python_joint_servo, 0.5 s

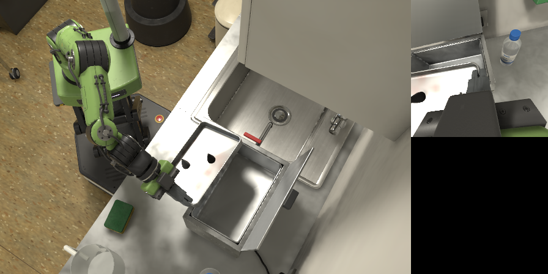R joints -27 44 -32 79 -45 1 -3, 603 248 1158, 59 55 -59, 68 -73 0, 3. Torso joints 302. Camera 888 270 2314, -36 6 -93, 23 97 -3
arm.servo_j([-0.479, 0.774, -0.566, 1.379, -0.778, 0.016, -0.058])
arm.gripper.move(0.003)
torso.move(0.302)

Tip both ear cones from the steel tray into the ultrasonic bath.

arm.servo_j([-0.470, 0.924, -0.486, 1.113, -0.652, -0.249, 0.086])
arm.gripper.move(0.000)
